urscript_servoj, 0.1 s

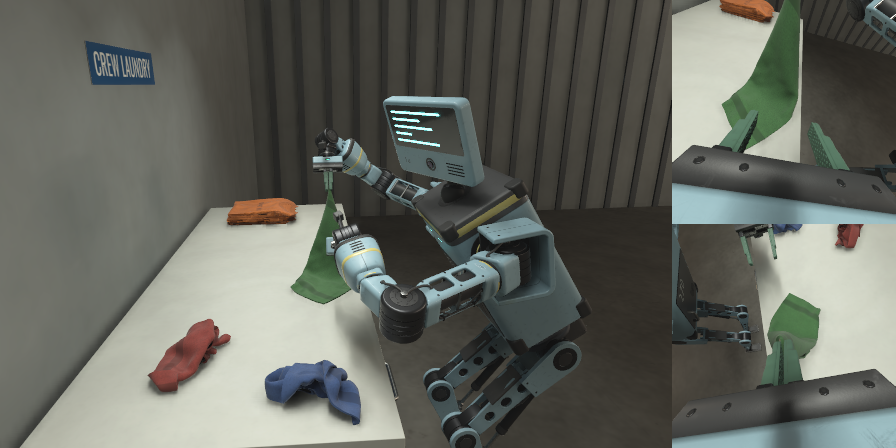R joints 126 66 -53 80 125 -112 -54, 476 -392 1122, 2 62 -78, 100 -2 1, 3. L joints 113 32 -73 112 102 -45 -17, 453 -66 991, -2 -87 -50, -100 3 -1, 70. Torso joints 329. Base. Camera 571 1252 1489, -7 -95 -29, -100 8 -2
servoj([2.2028, 1.1486, -0.9314, 1.4037, 2.1781, -1.9599, -0.9404]) # right
rq_move(249) # right
servoj([1.9747, 0.5534, -1.2806, 1.9633, 1.7805, -0.7887, -0.2970]) # left
rq_move(92) # left
set_torso([0.329])
set_base([0.000, 0.000, 0.0000])

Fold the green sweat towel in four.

servoj([2.2524, 1.1049, -0.9066, 1.3741, 2.1986, -1.9872, -0.8755]) # right
rq_move(255) # right
servoj([1.9122, 0.5648, -1.2589, 1.9812, 1.7770, -0.7209, -0.3328]) # left
